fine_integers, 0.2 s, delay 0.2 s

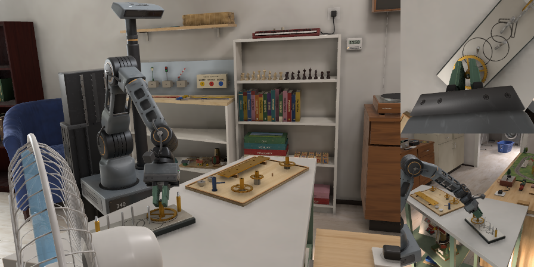R 566 -80 70, 48 -40 -78, -63 -77 1, 13. Base. Camera 1493 -548 512, -81 53 -24, 56 83 -5
56569,-8000,7039,26017,-9272,9205,1330,0,0,0

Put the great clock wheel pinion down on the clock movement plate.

56576,-7991,7034,25955,-9377,9186,2430,1,0,-1
